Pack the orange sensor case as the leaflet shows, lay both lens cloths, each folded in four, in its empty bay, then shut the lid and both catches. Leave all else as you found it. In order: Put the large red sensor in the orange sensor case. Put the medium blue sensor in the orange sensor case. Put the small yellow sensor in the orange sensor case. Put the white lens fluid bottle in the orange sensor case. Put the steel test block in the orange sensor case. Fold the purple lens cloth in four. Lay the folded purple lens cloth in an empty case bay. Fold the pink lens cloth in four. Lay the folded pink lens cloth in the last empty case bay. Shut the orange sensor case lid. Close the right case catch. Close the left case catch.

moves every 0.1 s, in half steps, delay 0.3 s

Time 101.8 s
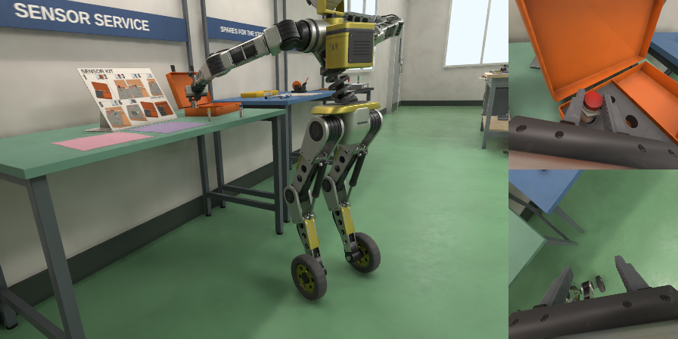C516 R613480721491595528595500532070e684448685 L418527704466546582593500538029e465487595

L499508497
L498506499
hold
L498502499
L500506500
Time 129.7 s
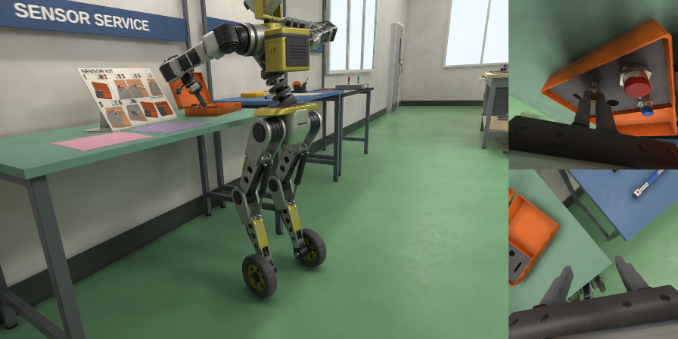C516 R531480736486595527589500546070e607448712 L434535697545587518463499593010e412490615

L500494500500500500505
L498482499500500500500
L496464498
L494430500
L494408500499504502500
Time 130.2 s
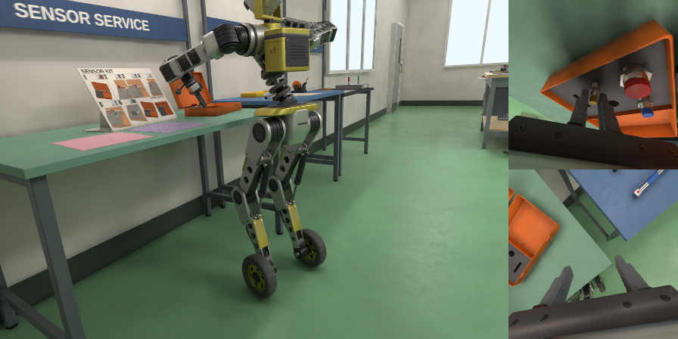C516 R531481737486595526589500546070e607448712 L435535697544588518462500593017e412490615

L496428509495514511500
L503466525493526523500
L509494541490540535500
L512508550491548544500
L515512558495552548500
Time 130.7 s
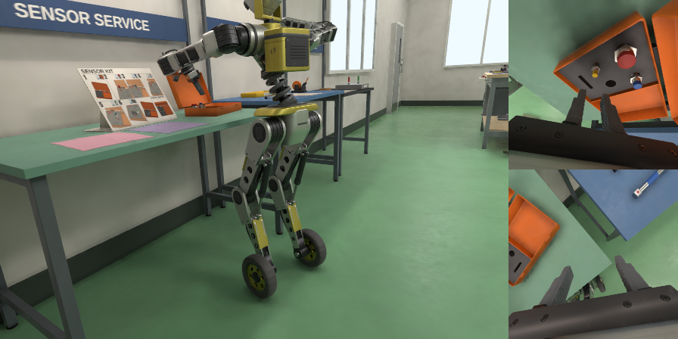C516 R531480736486595527589500546070e607448712 L433519697542589515466500594025e411481618

L516512561501552550500
L518510566506550552500
L517508568510548550500
L514504560512540540500
L508502542511528526500
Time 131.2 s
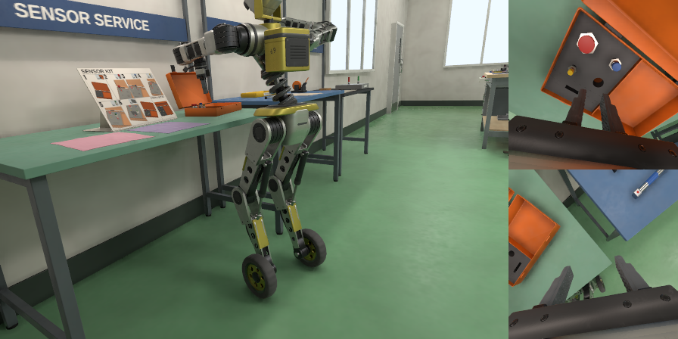C516 R531481737486595527589500546070e607448712 L437519711507600499509500600025e425471640

L503500523505514513500
hold
hold
hold
hold
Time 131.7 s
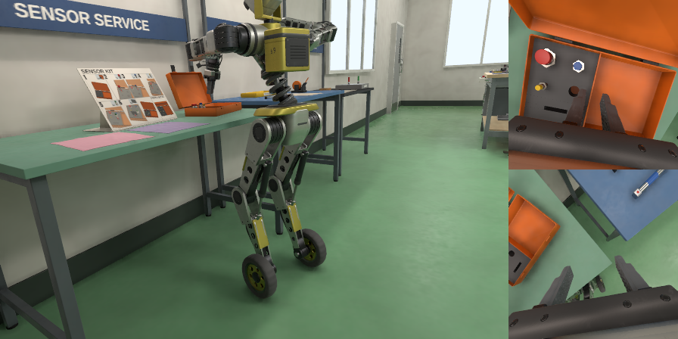C516 R531481737486595527589500546070e607448712 L440520724478597509539500592025e436468648

L500502500
hold
L498504499
hold
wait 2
L500514500
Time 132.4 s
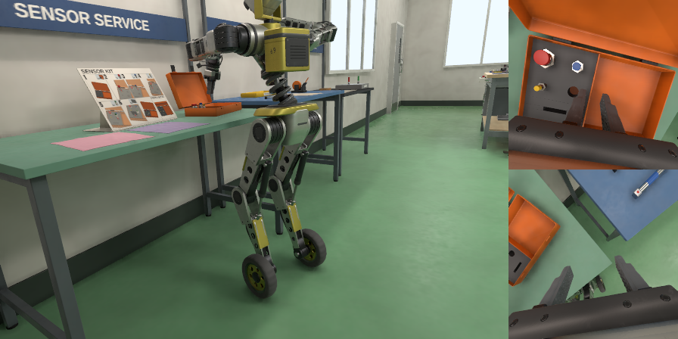C516 R531481737486595527589500546070e607448712 L440521724477597509539500592025e436468648

L499534502
L497552503
L497562503
L497560501
L497550501
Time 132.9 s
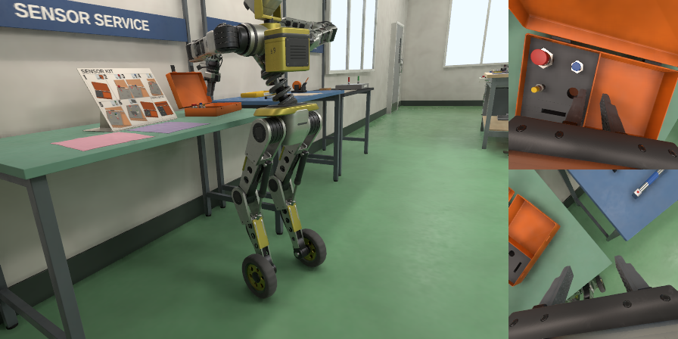C516 R531481737486595527589500546070e607448712 L439524724477597509539500592025e436470648

L499534502
L500522500
hold
hold
L500500500
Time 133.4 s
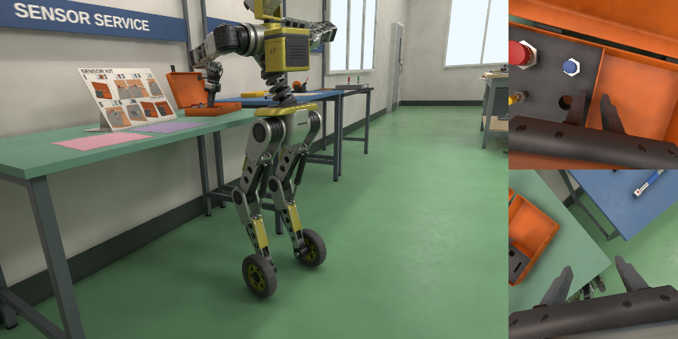C516 R531481737486595527589500546070e607448712 L439538724478597509539500592025e439476649

L500500500500500500475
hold
hold
hold
hold
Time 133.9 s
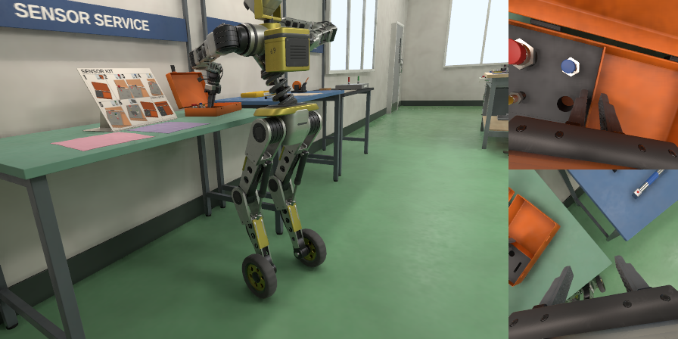C516 R531481737486595527589500546070e607448712 L439539724477597509539500592004e439477649

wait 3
L500498500
hold
hold
L506498502
L512498503500502500500
L522498505
L532498507502504501500
L542498509503506499500
L541498511501506498500
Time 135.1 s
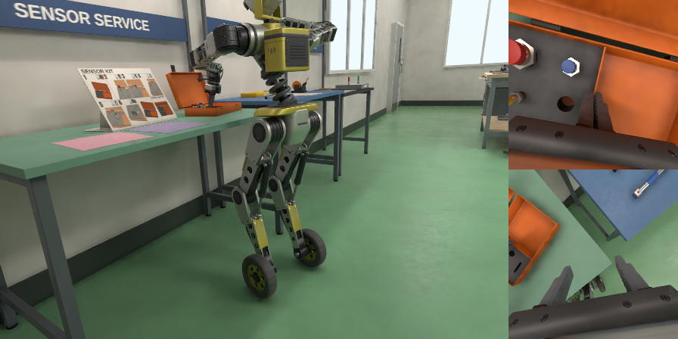C516 R531481737486595527589500546070e607448712 L439539724477597509539501592003e439477649

L537498509501504498500
L536498508501504498500
L534498507501504498500
L526498506501504498500
L520498504
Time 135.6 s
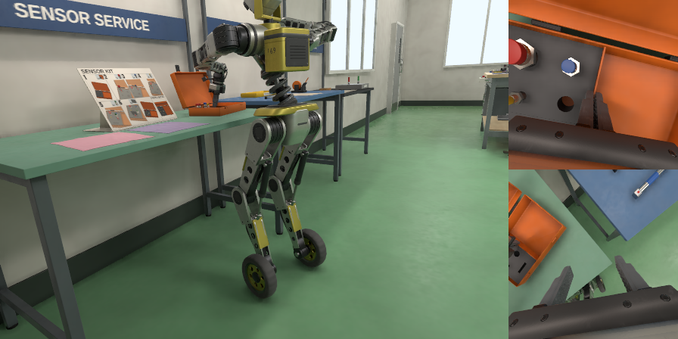C516 R531481737487595527589500546070e607448712 L445539726477597510542501591003e442477650

hold
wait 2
L514498508501504498500
L512498512501506498500
L512498518503510499500
L508498523503512499500
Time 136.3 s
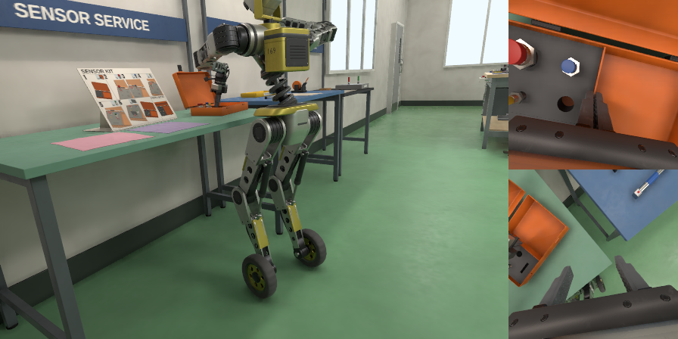C516 R531481737487595527589500546070e607448712 L448539726477597510543501590003e444477651

L505498524503514499500
L503498525503514499500
L502498522503512499500
L501498518503510499500
hold
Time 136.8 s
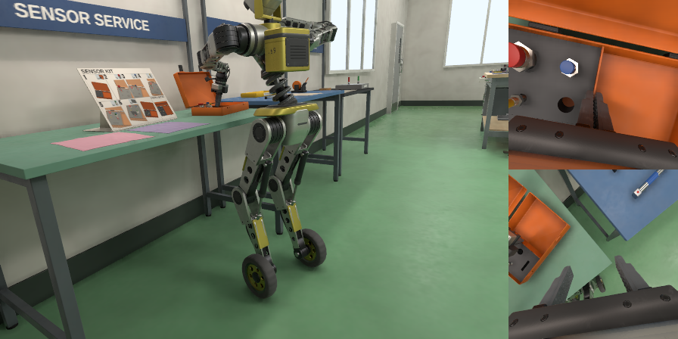C516 R531480736486595527589500546070e607448712 L448539729477597511546501589004e448477653

hold
hold
L501498509503506499510
L501498507
L501498503500502500500
L500498496500498500506
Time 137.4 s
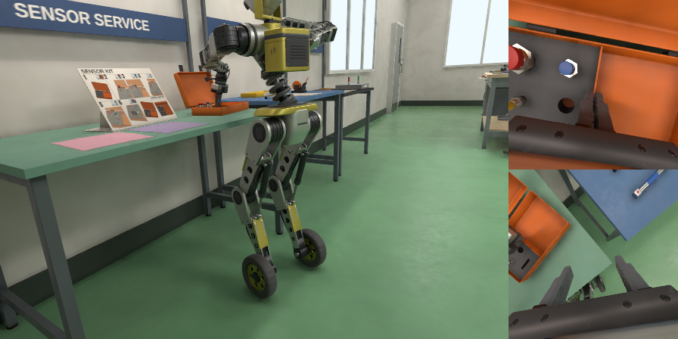C516 R531480736486595527589500546070e607448712 L448539731478597511549501587004e450477654

L500490496500498500500
L500476496
L502446496
L501422498
L503428499
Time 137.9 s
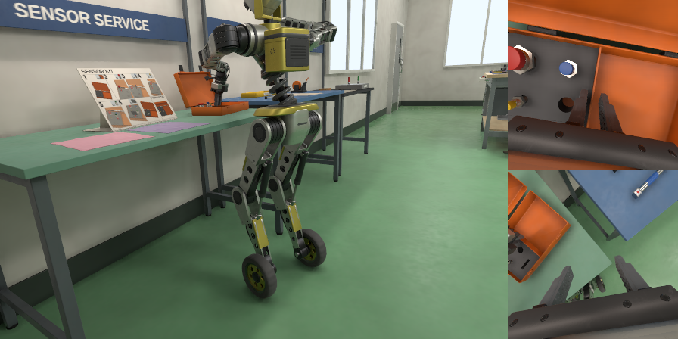C516 R531481737486595527589500546070e607448712 L448538731478597512550500587020e449476654

L503450499
L500474500
hold
hold
hold
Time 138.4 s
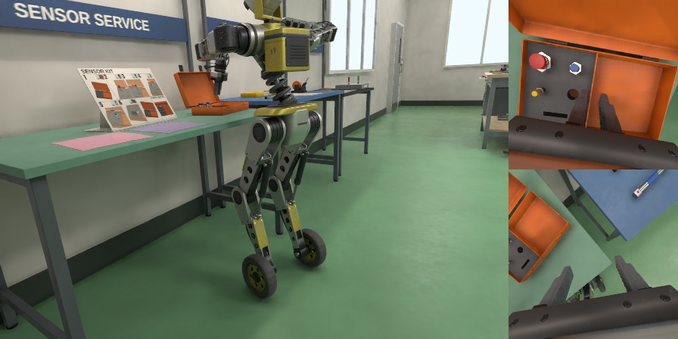C516 R531481737486595527589500546070e607448712 L449522730478597512550500587020e446468653

B500500502
B500500506
B500500512
B500500518
B500500525
R498500499 L498500499 B500500531
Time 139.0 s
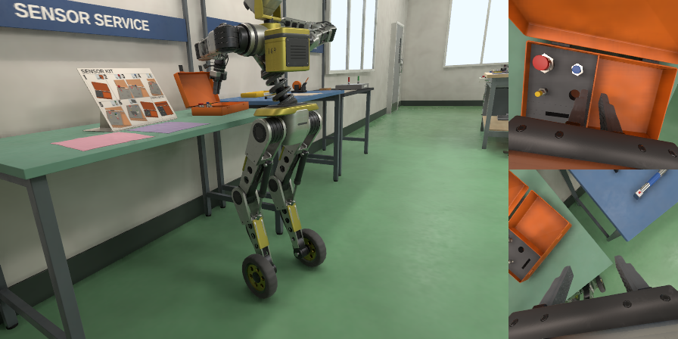C516 R530481737486595526588500547070e606448712 L448521730478597512549500587020e446468653

B500500537
L499500497500498500500 B500500542
B500500548
B500500553
R498500499 B500500559
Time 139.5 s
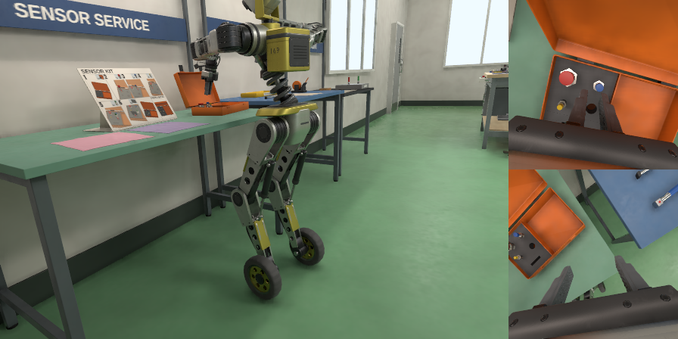C516 R517481736484595525583500555070e596448720 L436521721477597509540500592020e442468644

B500500563
L498500499 B500500567
B500500571
B500500574
B500500577
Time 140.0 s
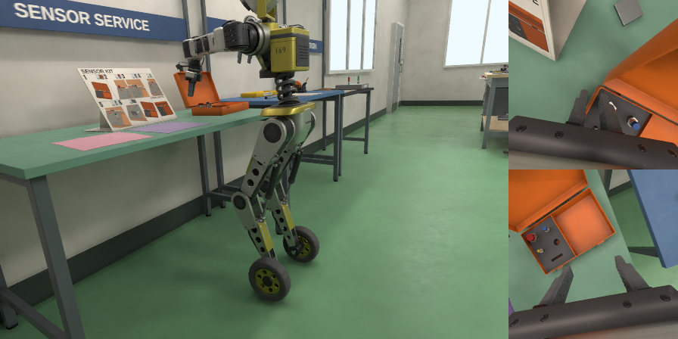C516 R488481731478595520568500573070e572447732 L413521698476597504517500599020e436468626

B500500580
R498500499 B500500583
B500500584
B500500585
B500500585
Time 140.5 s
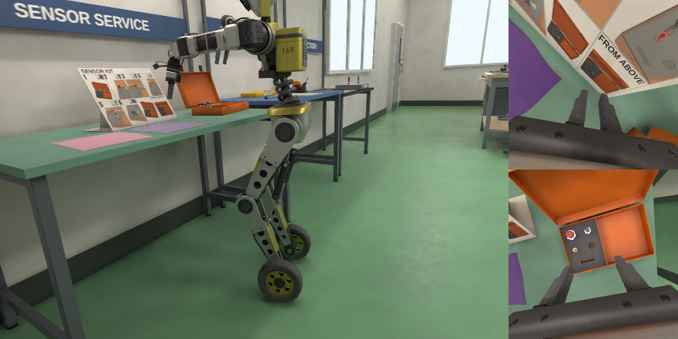C516 R456481715474596513545500589070e536447739 L393521661476597497488500599020e435468600

B500500586
B500500586
B500500585
B500500584
B500500582
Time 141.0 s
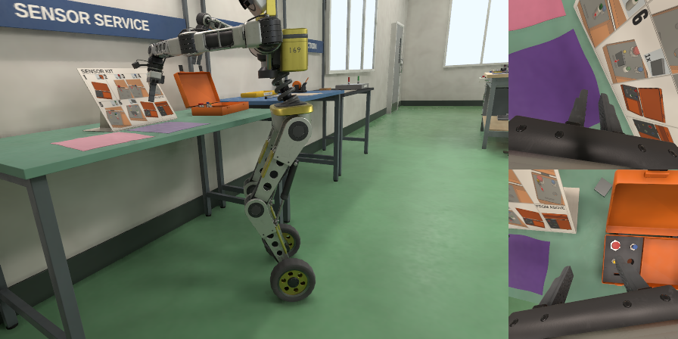C516 R426481687471596504514500599070e494447736 L383521616478597489457500591020e443468572

B500500580
B500500578
B500500575
B500500571
B500500567
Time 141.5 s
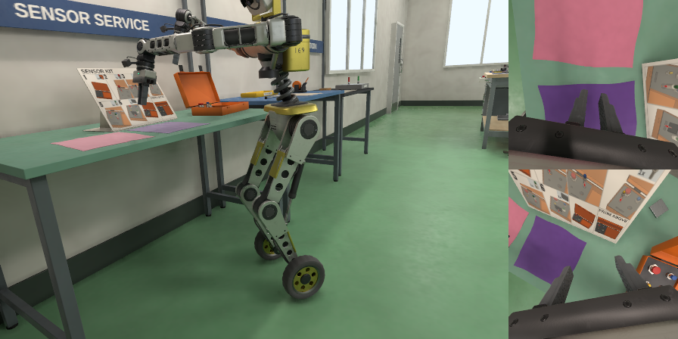C516 R407481652471596495483500599070e457447720 L388521572482597483432500573020e459468548

B500500563
R499500502 B500500558
B500500553
L499500502 B500500548
B500500543
